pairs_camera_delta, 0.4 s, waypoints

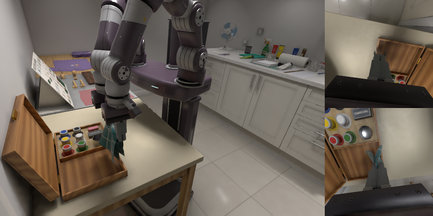R -198 48 659, -6 88 47, 84 -21 49, 4. L -137 93 583, -5 88 47, -85 21 -48, 2. Base. Camera 532, 6 -88 -47

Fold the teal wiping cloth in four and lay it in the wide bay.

R: position x=+4 y=-1 z=+0 rotation rx=+0.1 ry=-0.1 rz=+0.5 grip=-2 | L: position x=+4 y=-1 z=+0 rotation rx=+0.0 ry=-0.1 rz=+0.2 | base forward=+11 left=-6 turn_left=-0.5
